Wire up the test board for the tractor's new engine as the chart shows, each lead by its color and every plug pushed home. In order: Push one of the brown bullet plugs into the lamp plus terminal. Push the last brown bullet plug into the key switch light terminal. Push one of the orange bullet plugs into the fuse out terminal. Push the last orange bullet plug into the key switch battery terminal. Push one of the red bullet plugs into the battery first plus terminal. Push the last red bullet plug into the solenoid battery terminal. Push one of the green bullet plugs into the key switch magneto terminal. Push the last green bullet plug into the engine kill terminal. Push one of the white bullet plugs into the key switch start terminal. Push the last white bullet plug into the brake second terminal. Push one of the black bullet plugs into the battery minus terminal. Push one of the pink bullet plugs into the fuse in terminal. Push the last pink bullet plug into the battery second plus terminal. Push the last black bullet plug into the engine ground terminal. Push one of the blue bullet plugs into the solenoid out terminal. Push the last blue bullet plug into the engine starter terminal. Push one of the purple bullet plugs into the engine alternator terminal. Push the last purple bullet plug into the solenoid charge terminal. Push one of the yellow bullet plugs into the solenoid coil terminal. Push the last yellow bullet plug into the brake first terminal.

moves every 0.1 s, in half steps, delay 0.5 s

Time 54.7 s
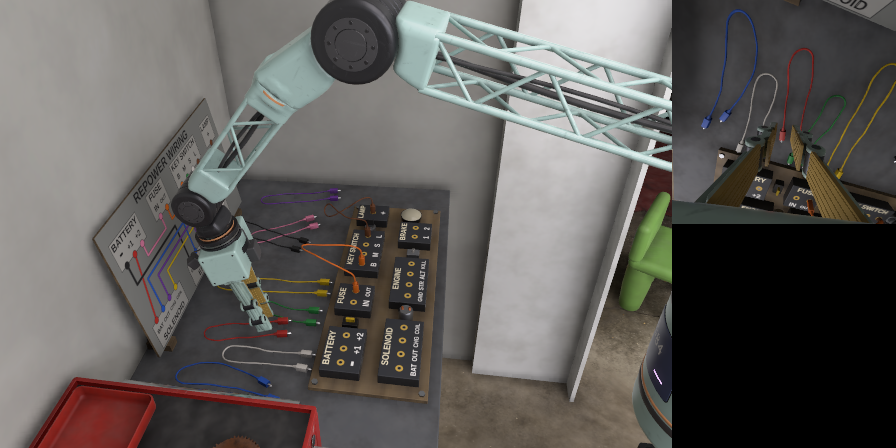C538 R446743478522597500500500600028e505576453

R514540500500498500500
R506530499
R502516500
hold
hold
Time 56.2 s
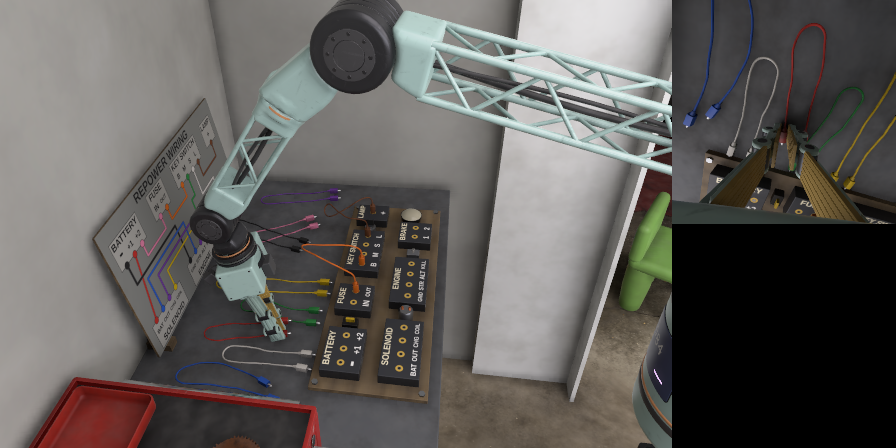C538 R452754478522597500498500600013e505580455

R509420493503534508500
R519428490505560511500
R526446485504572514500
R532464480502576516500
R538480477500576518500
R544486477500574520500
R547490474501570522500
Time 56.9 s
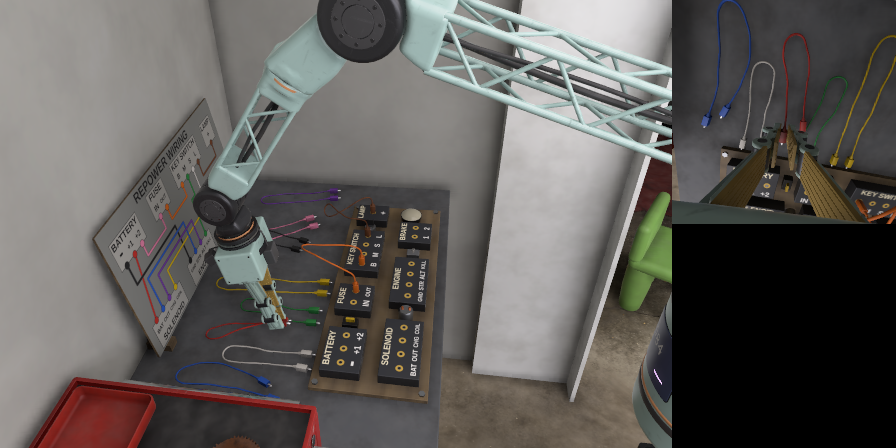C538 R453743477519598500510498599013e508569454

R551494470503564524500
R543496475506548519500
R532496480508532513500
R526500483507524509500
R528500482509522511500
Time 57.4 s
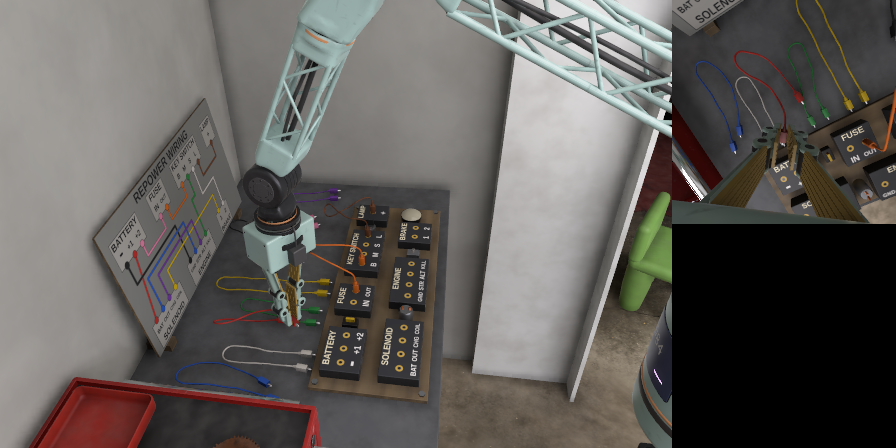C538 R464734471496600497577505563013e518547455

R536498480518522516500
R548498478529522521500
R550496478539516519500
R546494480544510517500
R540494483552504514500
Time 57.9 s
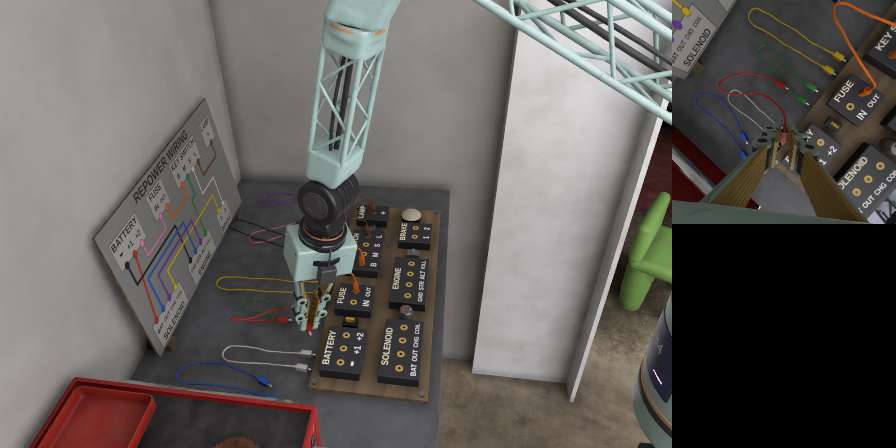C538 R473733465480598507594517531013e522537450

R533492486558498513500
R529494486562494511500
R525494489563490508500
R519494492563488506500
R515494492563488506500
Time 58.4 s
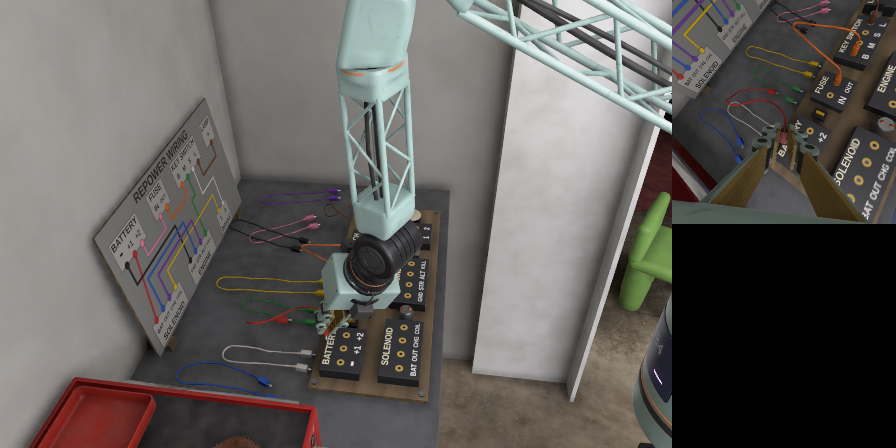C538 R484731459464586537593528525013e516539431

R513500494561490505500
R511506495557490505500
R509518495547492506500
R508534497533496506500
R506532499519498504500
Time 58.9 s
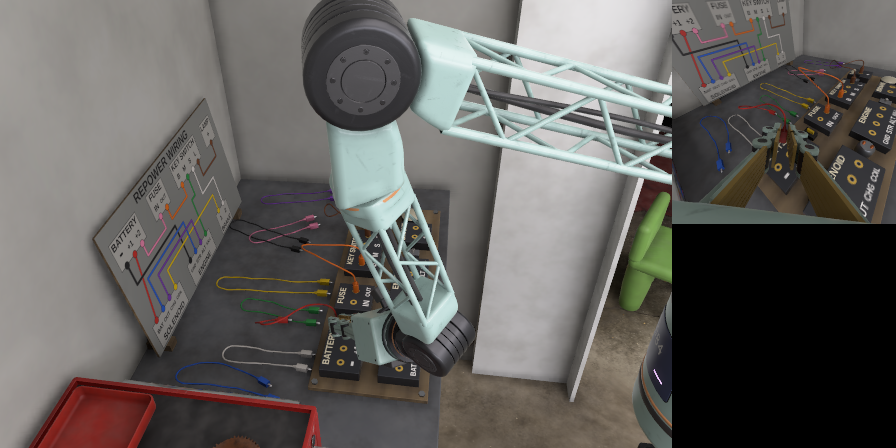C538 R491728456452555568587518547013e502564399

R504516502
R502504502
hold
hold
hold
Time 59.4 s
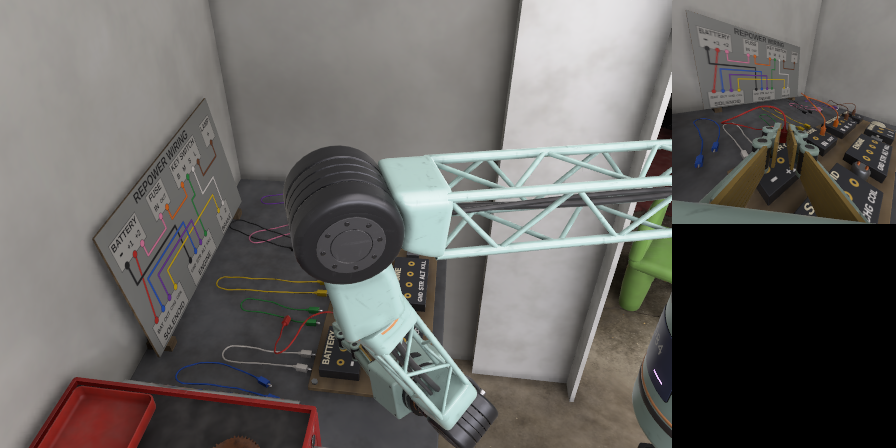C538 R493733454445523580583501556013e496601379

hold
R498500498
hold
R498500500
hold
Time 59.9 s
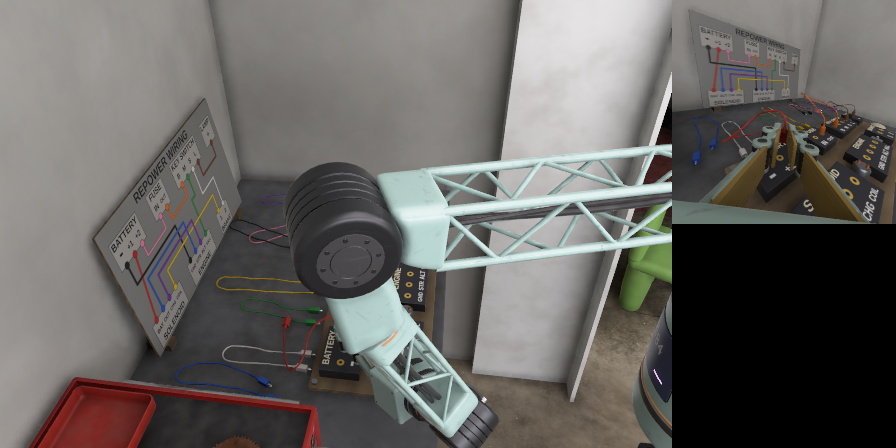C538 R493734455445522580582500557013e495606379

hold
hold
R502506500
R502514500
R500522498
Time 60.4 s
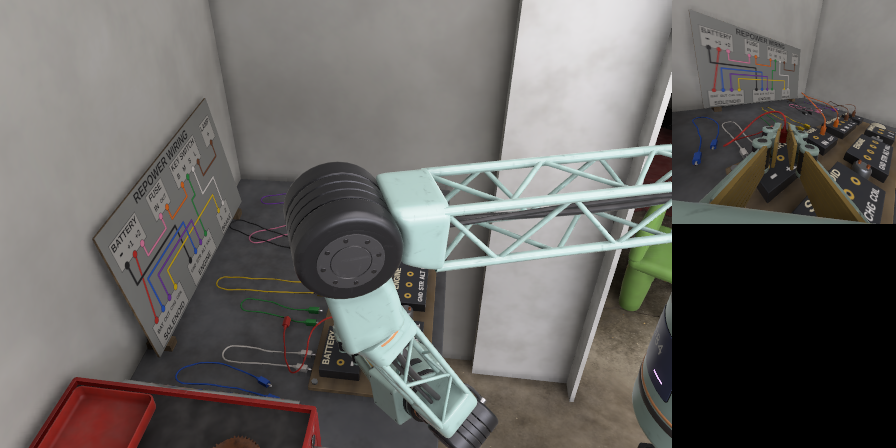C538 R493734455445522580582500557013e496606379

R500526500
R502524500
R500520500
R500516500
R500516500
R502514500
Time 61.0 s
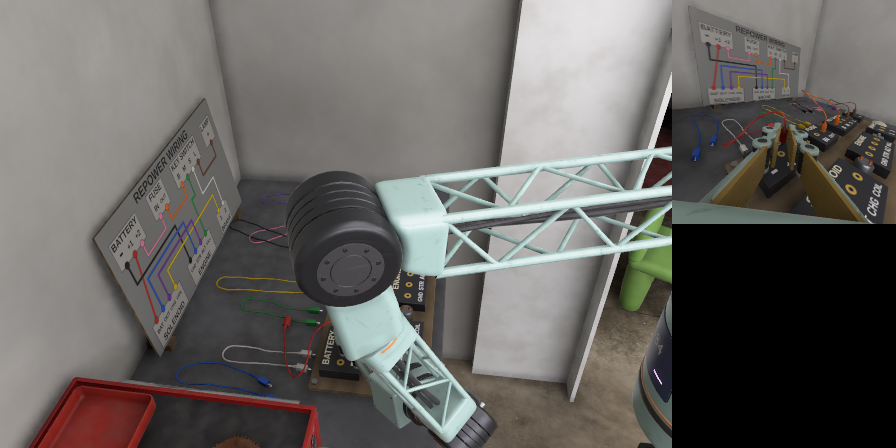C538 R493737454445522581583500556013e495609378

R500512500
R500514500498500498500
R498518500496500497500
R498520500
R498518500
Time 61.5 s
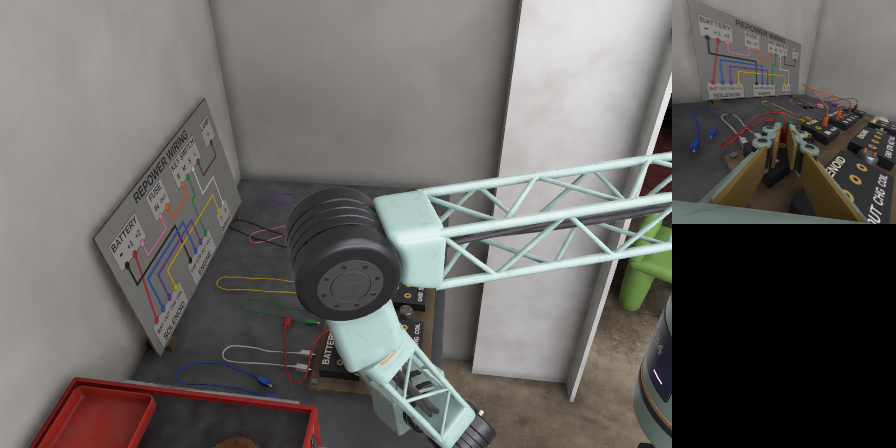C538 R493742454445522581583500556013e495614378

R498514500
hold
R498508500
R500506500
hold
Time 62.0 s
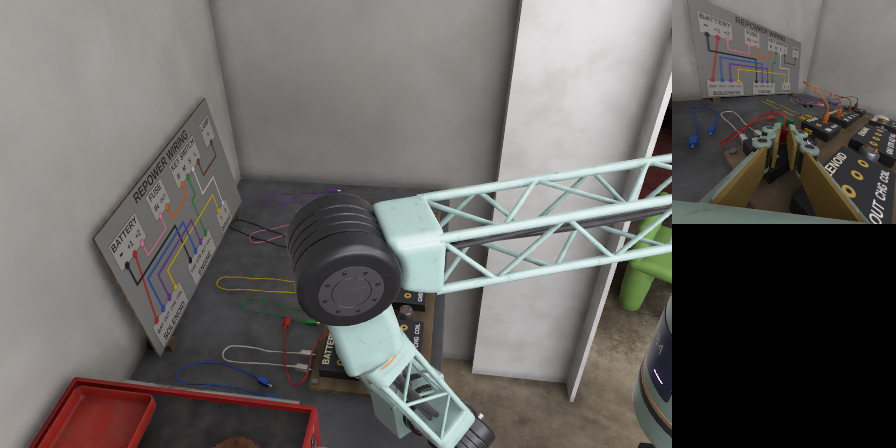C538 R493744454445522581583500556013e495617378

hold
R500500500500500500500
hold
hold
hold
R500500500500500500510
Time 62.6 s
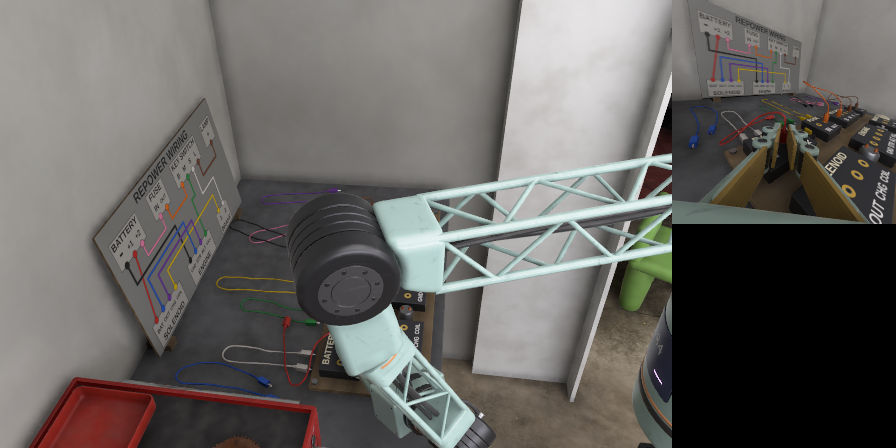C538 R493744454445522580582500557013e495617378

hold
hold
hold
R505496491
R519488472498500498500
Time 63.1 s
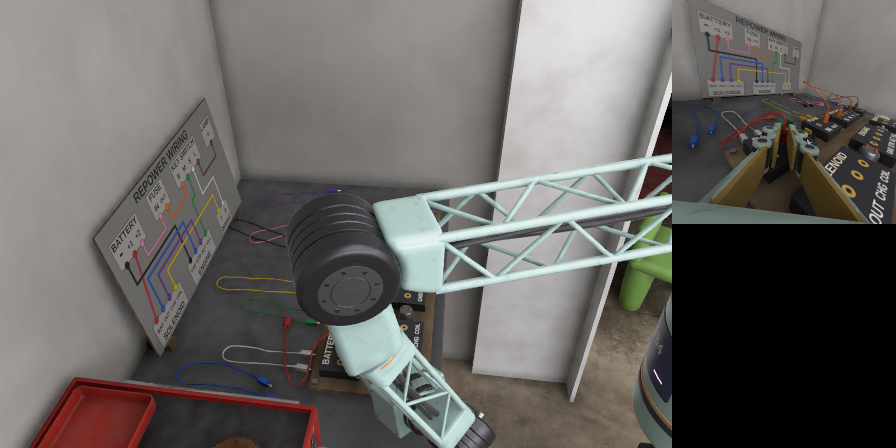C538 R493744454445522580582500557013e495617378

R527466456496500498500
R527426458494502501500
R519408472486504502500
R508418487474506503500
R502438500464508504500
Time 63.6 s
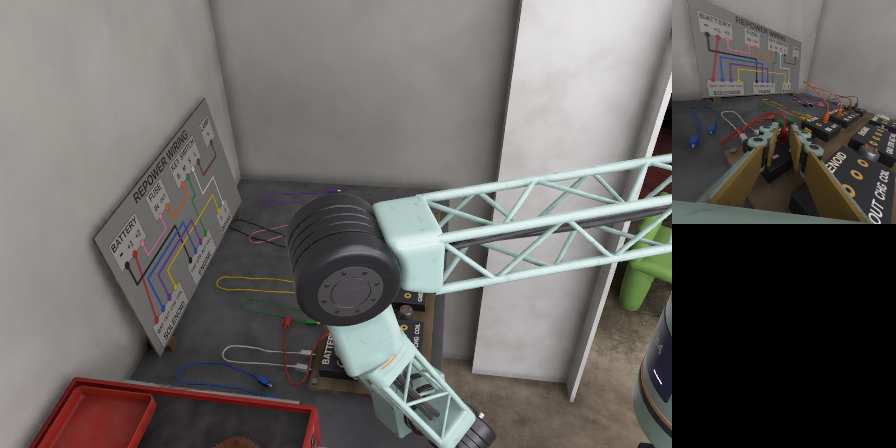C538 R494744454445522580582500557023e495617378

R498450502461508507506
R498460502457510507500
R496468502452510506500
R493472507450512506500
R491474507448514506500
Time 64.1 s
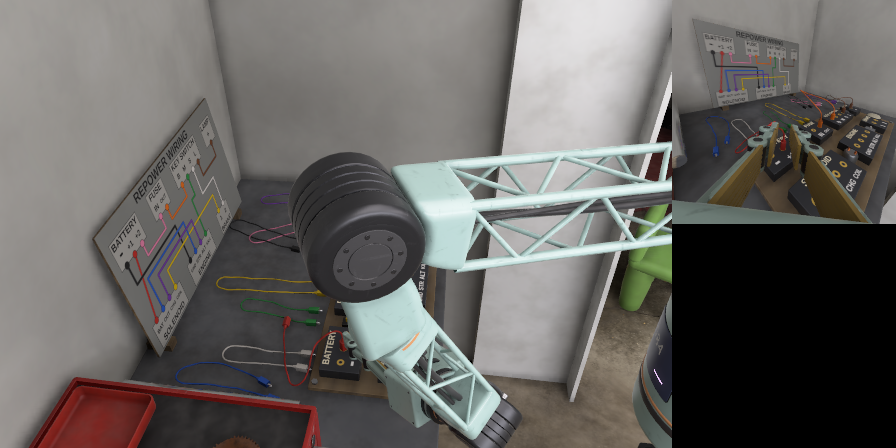C538 R499727445445532577583508556023e500592368

R487478510444512503500
R482480514442510501500
R474484521443508499500
R463490527449502494500
R456492534454494489500
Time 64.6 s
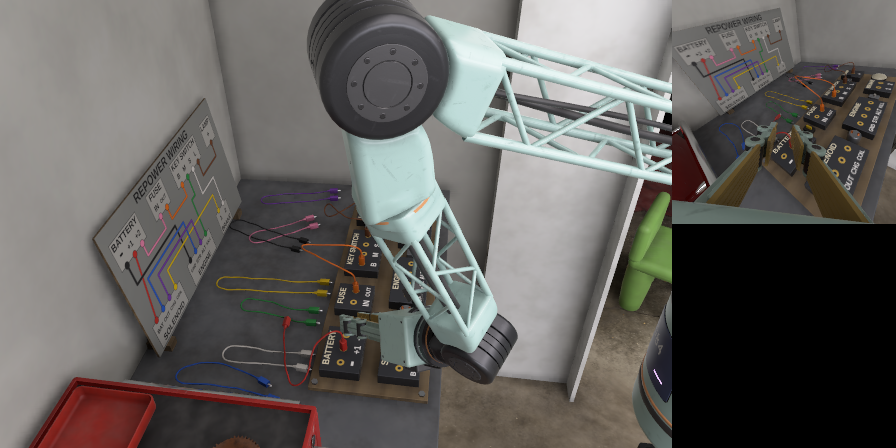C538 R499716446448557564586533539029e507556387

R445496543466480484500
R436498552477466481500
R429500559487454477500
R429500561501442476500
R436502556511434476500
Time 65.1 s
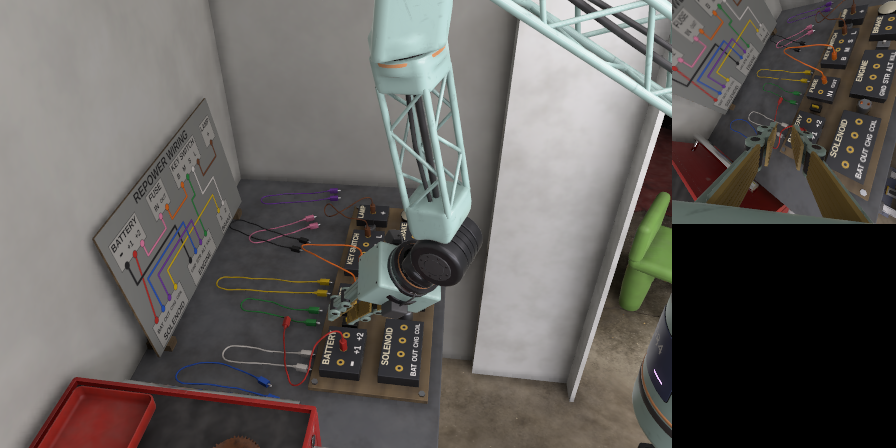C538 R492712450453580537588546511029e522527420

R447504545518436480500
R458504535520442483500
R465504524520442485500
R465504526522440485500
R467506528522436483500
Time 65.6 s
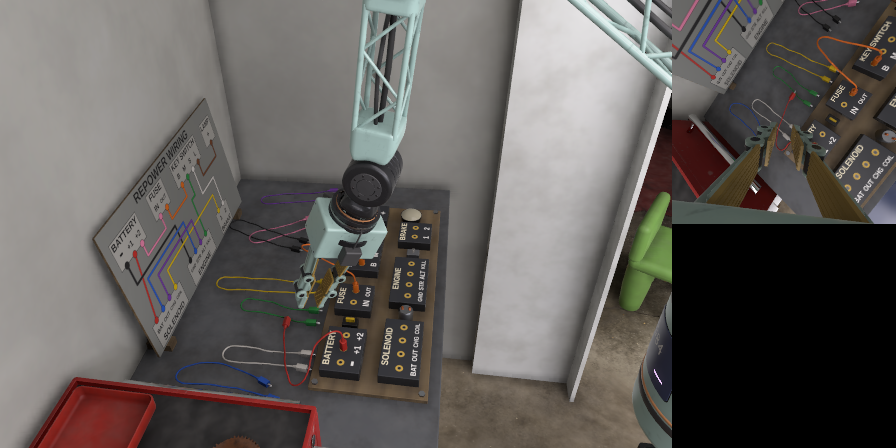C538 R475712463464593511589530535029e533519445

R473510523524432481500
R476512519524428481500
R482516514522428481500
R485520512520428479500
R489522509520428479500
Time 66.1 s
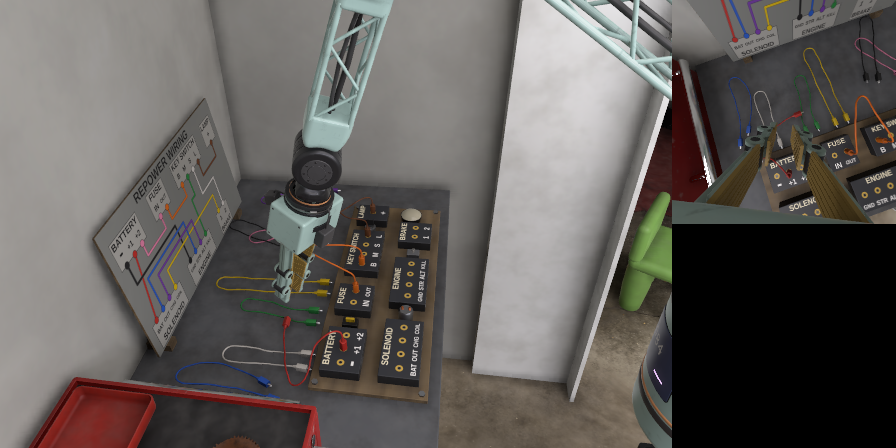C538 R464714472476597510556505582029e530525448

R493526507519426477500
R495526505517426478500
R492528503513428478500
R496532502511428476500
R496534502511426476500
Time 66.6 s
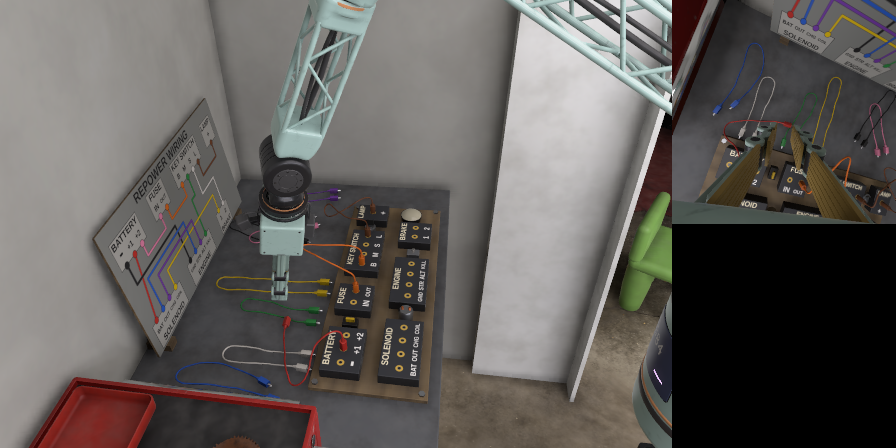C538 R458718476486598516490482598029e524532446

R498538502511426476500
R498544500509430477500
R498548500507432477500
R500550500506446483500
R500548500503464490500
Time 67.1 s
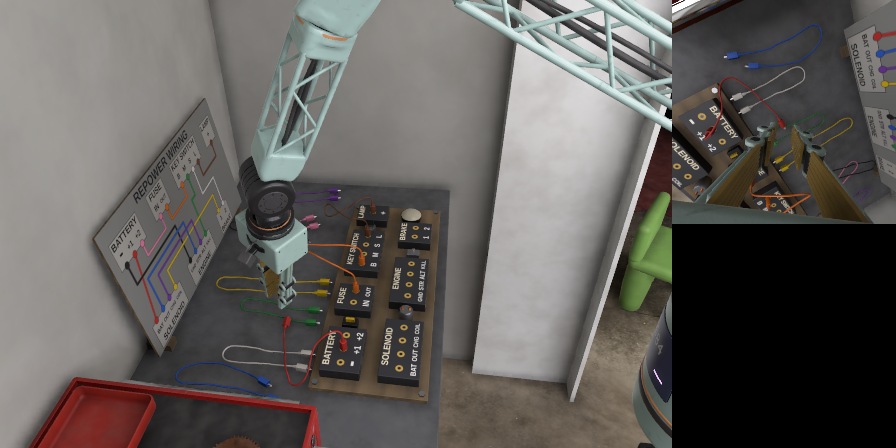C538 R457725478493597522431479569029e518541444

R500534500501480494500
R500516502
hold
R500498500
hold
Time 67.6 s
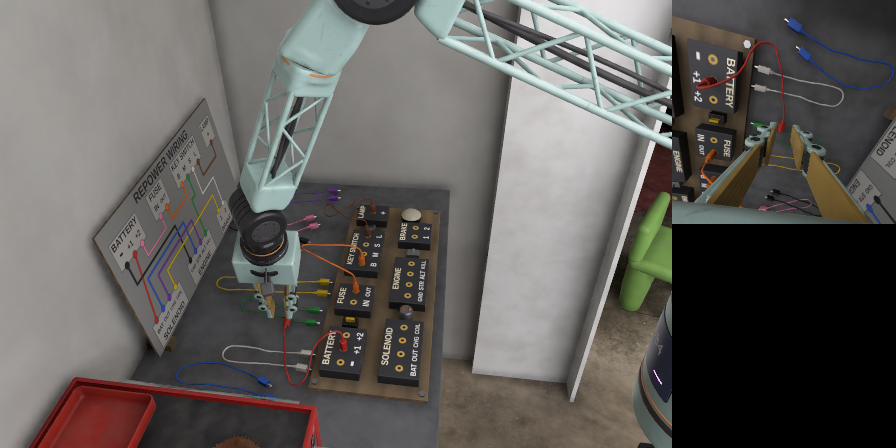C538 R456738478499596527400497505029e511553442

R501506508500504500500
R502514520500512500500
R503528524502520500500
R502536520502526502500
R501538510502522502500
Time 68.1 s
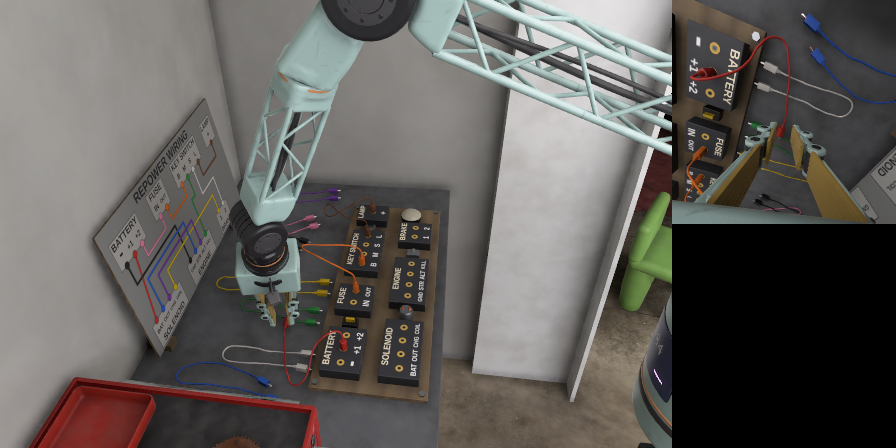C538 R456743478499596527400500496029e509557442

R499532506
R500524500
hold
R500500500
R500500500500500500471
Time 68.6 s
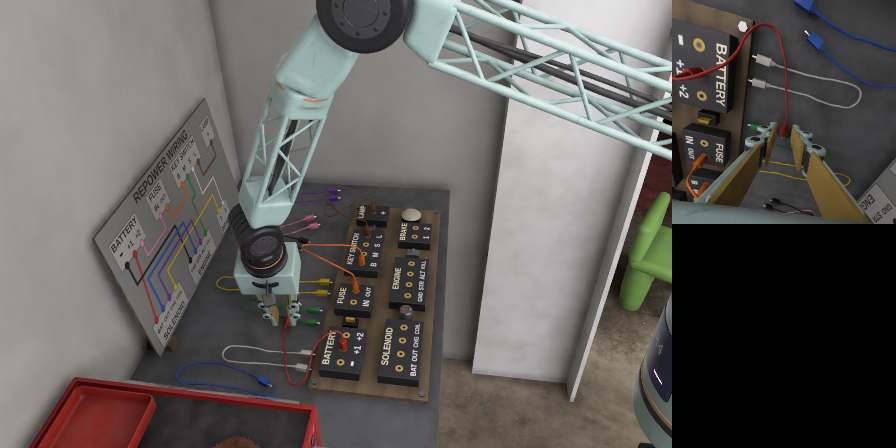C538 R457748482503596528400500510029e508563445

hold
hold
hold
hold
hold
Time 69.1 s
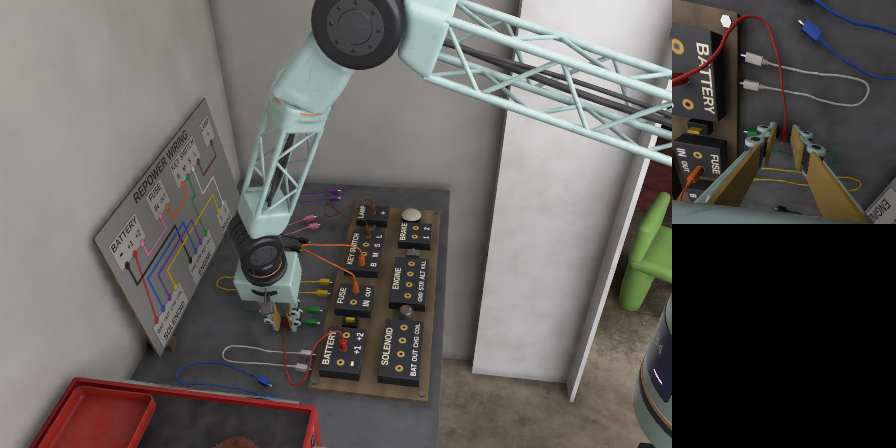C538 R457753483504596528401500514029e506567445

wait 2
R500472500
R502442500498500502500
R509418495492496513500
R519412490487492524500
R536412482478492531500
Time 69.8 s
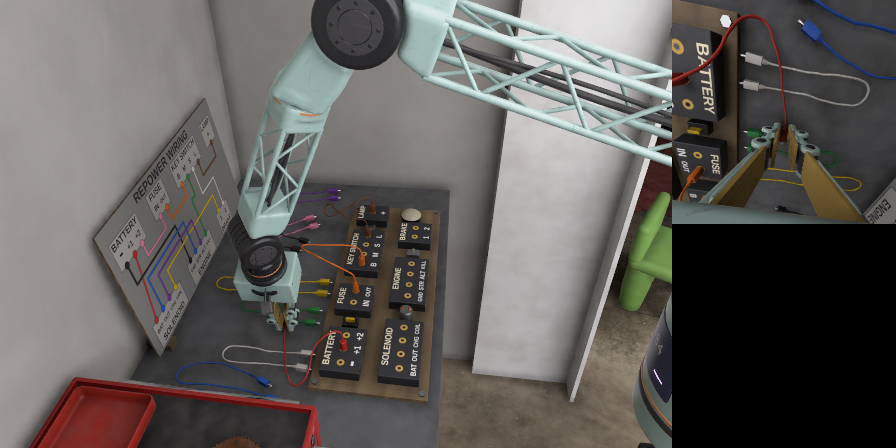C538 R457753483504596528401500514015e506567445

R551422472470494534500
R572446463464496533500
R597468450457498527500
R621494433453502524500
R626500428448506516500
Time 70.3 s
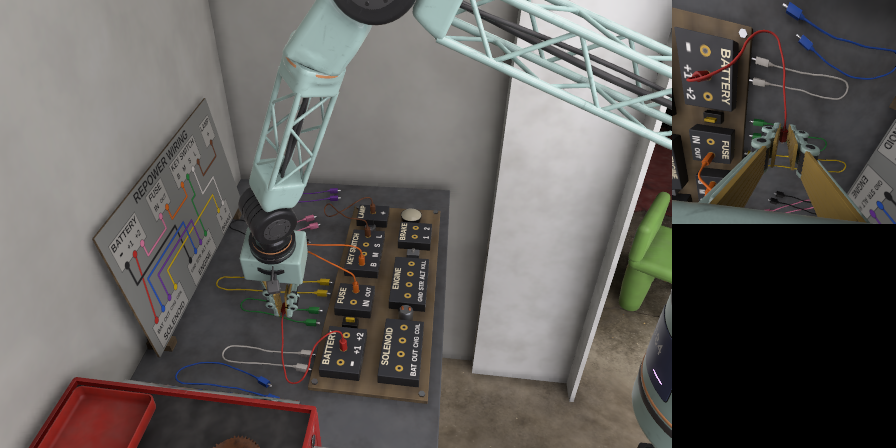C538 R458738482493597525401490511015e514549447

R623502431445508515500
R617504435443512509500
R609506438441512509500
R602506443437514510500
R585508455437516512500
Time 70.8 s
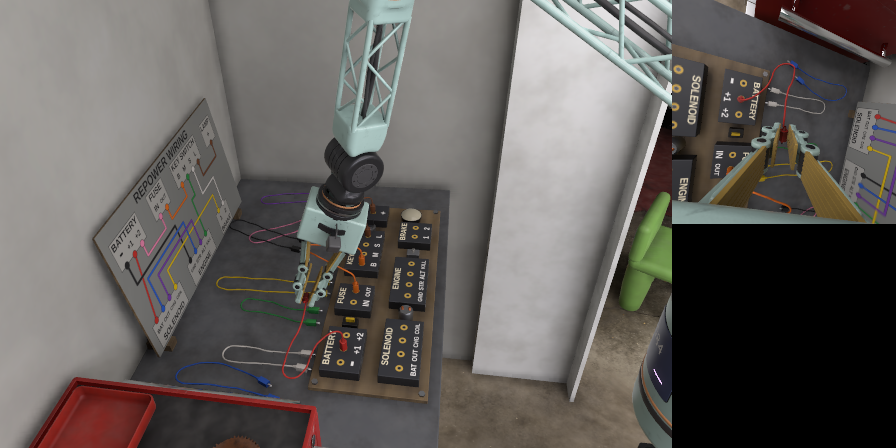C538 R477723472466594496407467516015e532529463

R566510466437518512500
R549512474441518513500
R536516482447518514500
R529522486451516514500
R523530491456514515500
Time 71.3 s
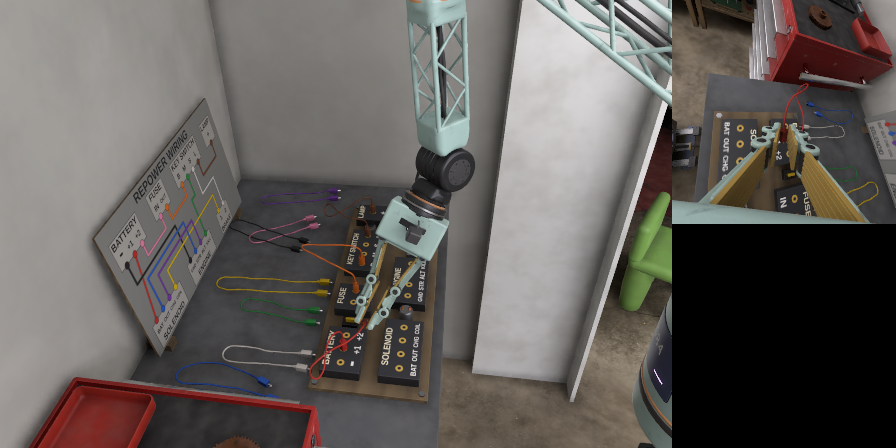C538 R507723455452579461415470543015e542539492

R517538494461514515500
R513544494471512510500
R508546497483508506500
R504532498
R500514500
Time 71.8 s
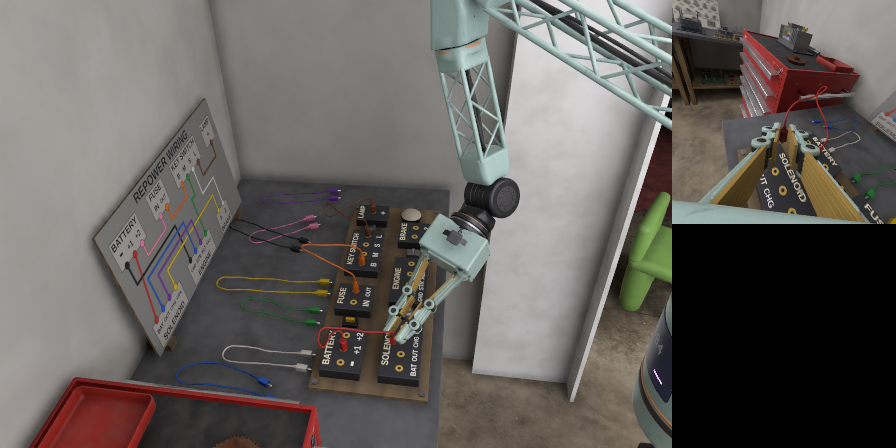C538 R520726448437548439427489568015e552572524

hold
hold
hold
hold
hold
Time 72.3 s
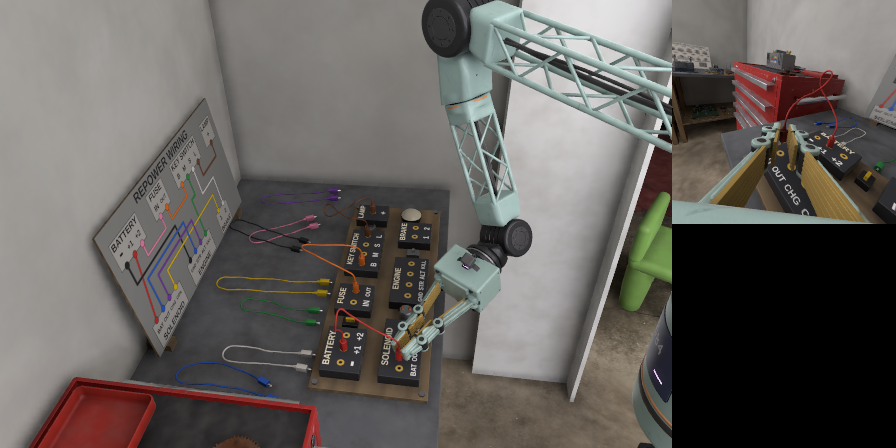C538 R523736447428527436433500574015e557604536

R500508500
R500516498
R500520498
R500518500
R502516502
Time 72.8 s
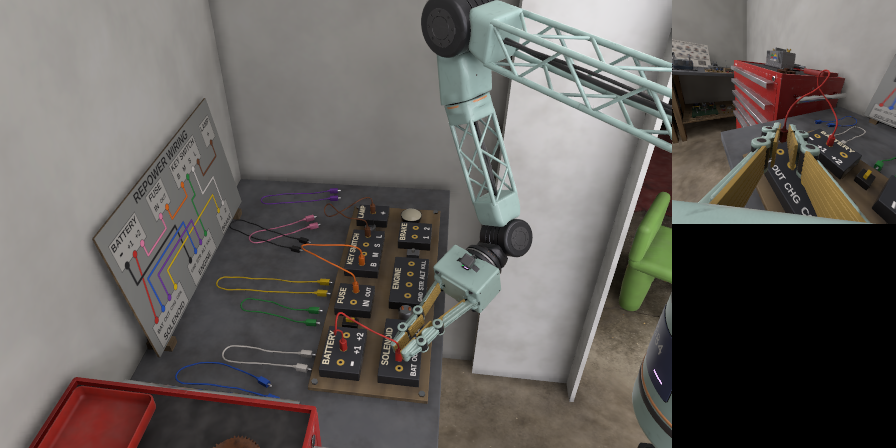C538 R523737447428528436433500575015e557603536

R502514500
R500514500
R500512500
R500514500502500498500
R498518498
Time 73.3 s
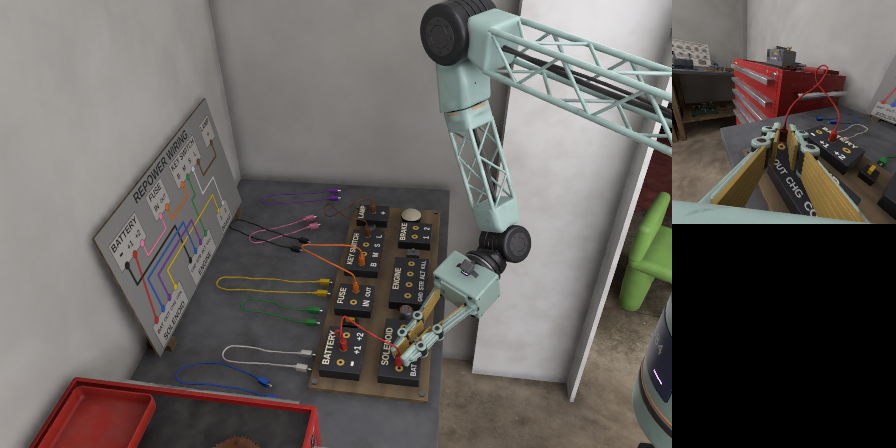C538 R523741447428528436433500574015e556607536

R498518498503500496500
R500514498
hold
hold
R498508498
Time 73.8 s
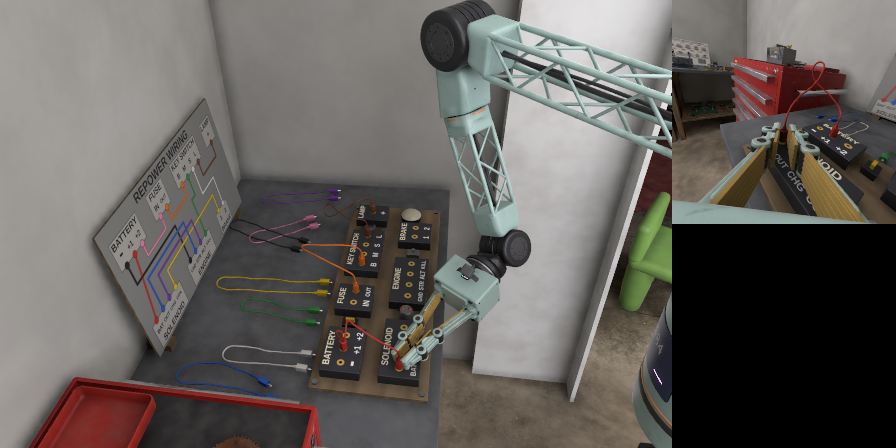C538 R523744447428528436433499575014e556611536

R498506498502500496500
hold
hold
R500500500500500500500
hold
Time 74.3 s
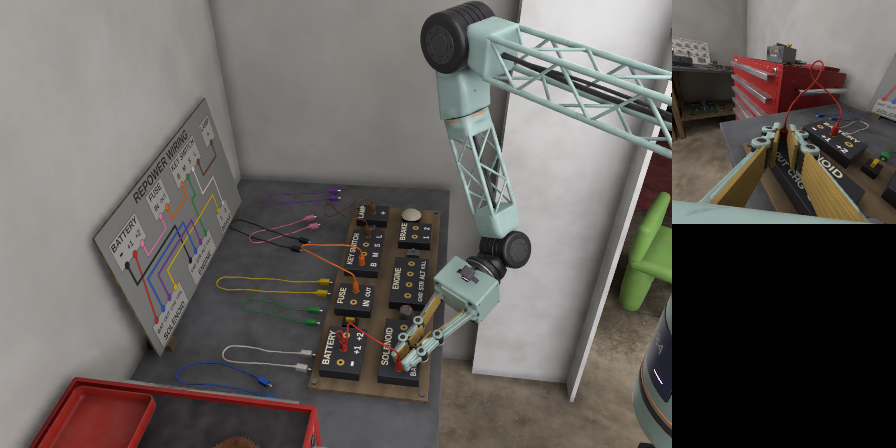C538 R523744447428528436433499575014e556612537

hold
hold
R500500500500500500510
R500500500500500500508
hold
hold
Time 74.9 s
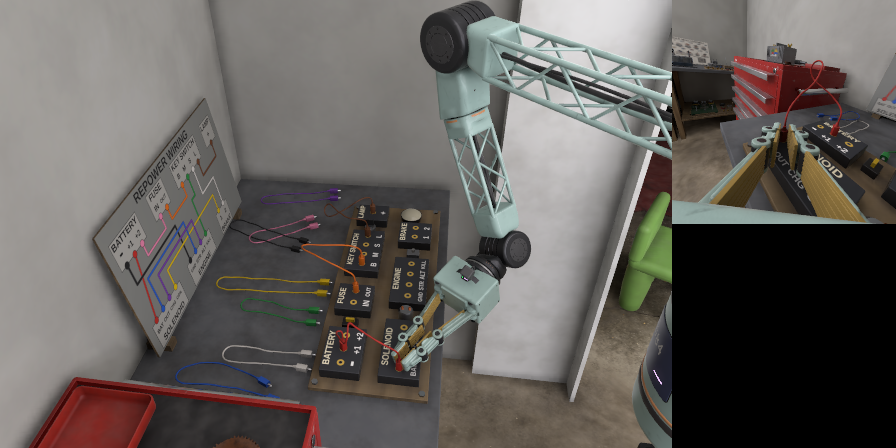C538 R523744447428528436433499575014e556612536

R507496505500500498500
R523488521
R536466534
R541432537502498498500
R533410526507496495500
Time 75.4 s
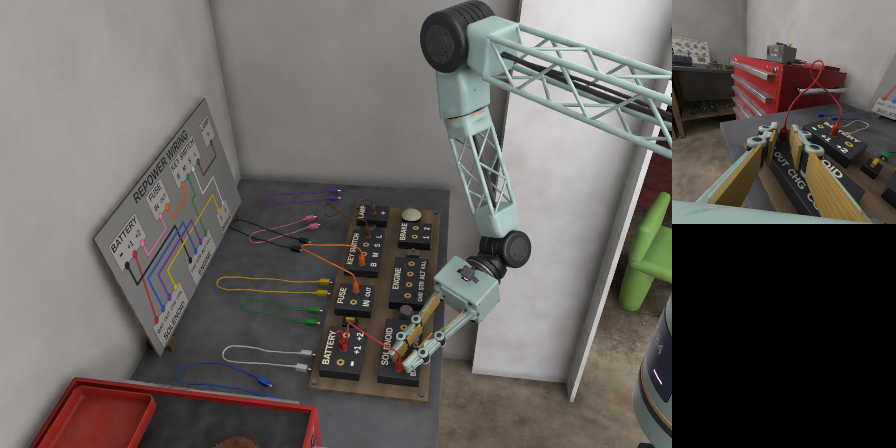C538 R523744447428528436433499575024e556611536

R516416514515494492500
R502430504521494491500
R498436498523492491506
R498444498527490489500
R494454501531488488500
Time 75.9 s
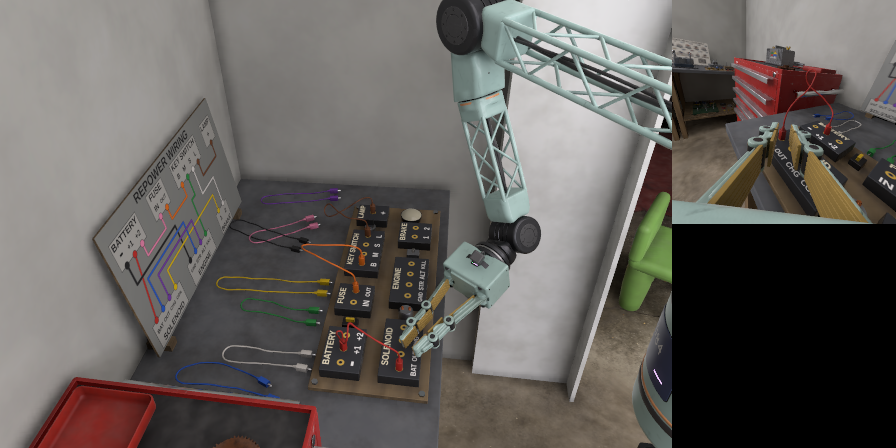C538 R530736453428530437434500575023e567602543

R492460501533488488500
R493464505535488486500
R493468505537486486500
R487472508540486483500
R481476512544486483500
